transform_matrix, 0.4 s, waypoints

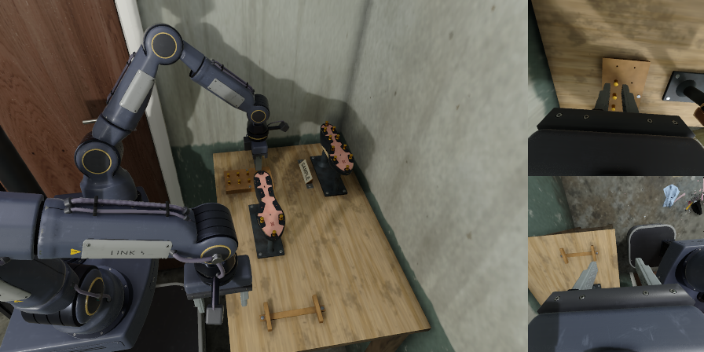R 356 -257 231, 0 0 -100, -100 0 0, 70. L 506 291 64, 0 0 -100, 0 -100 0, 20. Base. Camera 379 -559 869, 12 70 -71, 99 -16 1
right matrix: 0.000 -1.000 0.000 0.356 -1.000 0.000 -0.004 -0.257 0.004 0.000 -1.000 0.231; gripper: 0.070
left matrix: 1.000 0.000 -0.001 0.506 0.000 -1.000 -0.003 0.291 -0.001 0.003 -1.000 0.064; gripper: 0.020
base: 0.000 0.000 0.000

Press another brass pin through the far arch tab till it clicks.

left matrix: 1.000 0.002 0.002 0.506 0.002 -1.000 -0.002 0.291 0.002 0.002 -1.000 0.034
